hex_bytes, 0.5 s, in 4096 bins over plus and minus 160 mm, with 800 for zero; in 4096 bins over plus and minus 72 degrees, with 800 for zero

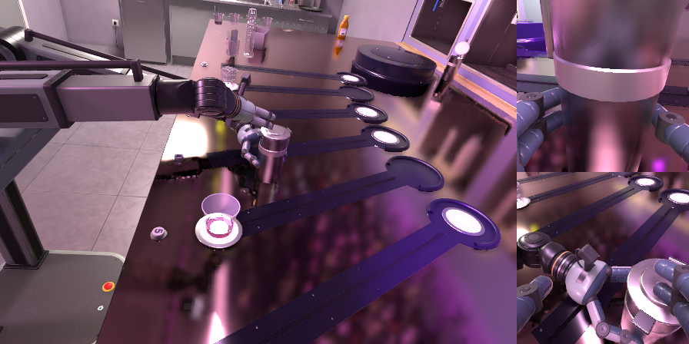R 30 370 770, 38 50 78, 90 -1 -44, 94, tips 0 -56 146, 12 55 147, -12 55 147. L 99 496 760, 54 14 -83, -84 0 -54, 74, tips 0 49 145, 12 -43 147, -12 -42 147. Camera 555, 7 58 81, 99 -13 0

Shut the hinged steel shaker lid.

8CA7FF5448008008003F580080080080080080080080080080D80176A80080080043B800842801800780803800782800
